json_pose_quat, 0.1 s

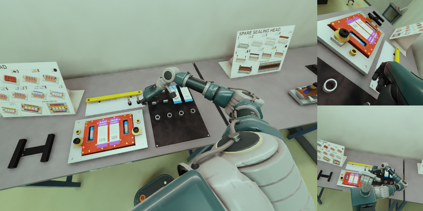R 499 -211 934, 3 1 -100, 29 96 2, 35, tips 15 13 110, 15 81 111, 6 44 74, -10 40 66, -22 39 59. Base. Head -30 56. Camera 115 -40 1540, 48 -28 -83, -50 -87 0
{"arm": {"position": [0.499, -0.211, 0.934], "rotation": [0.013, 0.148, 0.989, 0.009], "gripper": 0.035, "thumb": [0.015, 0.013, 0.110], "index": [0.015, 0.081, 0.111], "middle": [0.006, 0.044, 0.074], "ring": [-0.010, 0.040, 0.066], "little": [-0.022, 0.039, 0.059]}, "base": [0.000, 0.000, 0.000], "head": [-0.521, 0.979]}

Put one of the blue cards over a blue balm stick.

{"arm": {"position": [0.506, -0.263, 0.933], "rotation": [0.008, 0.148, 0.989, 0.011], "ring": [-0.010, 0.040, 0.065], "little": [-0.021, 0.040, 0.059]}, "head": [-0.518, 0.977]}
